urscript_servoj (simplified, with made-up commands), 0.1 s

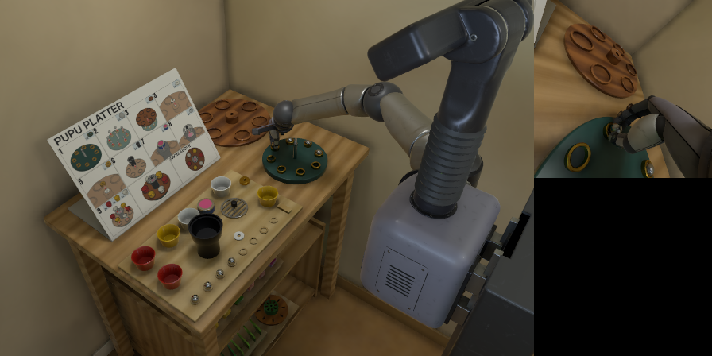R joints 87 44 57 57 66 45 -100, 624 -388 41, 0 0 -100, 71 -70 0, 11, tips 12 26 104, 20 51 106, 5 50 105, -8 36 47. Torso joints 809. Base. Camera -53 555 975, 44 -59 -68, -80 -60 0
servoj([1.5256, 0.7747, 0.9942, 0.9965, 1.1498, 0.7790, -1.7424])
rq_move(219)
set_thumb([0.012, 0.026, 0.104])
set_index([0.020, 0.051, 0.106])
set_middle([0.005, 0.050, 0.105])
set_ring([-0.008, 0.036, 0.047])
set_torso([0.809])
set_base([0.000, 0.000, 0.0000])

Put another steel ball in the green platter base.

servoj([1.5187, 0.7718, 0.9942, 0.9863, 1.1519, 0.7723, -1.7448])
rq_move(255)
set_thumb([0.013, 0.030, 0.103])
set_index([0.020, 0.048, 0.105])
set_middle([0.005, 0.048, 0.104])
set_ring([-0.008, 0.036, 0.046])
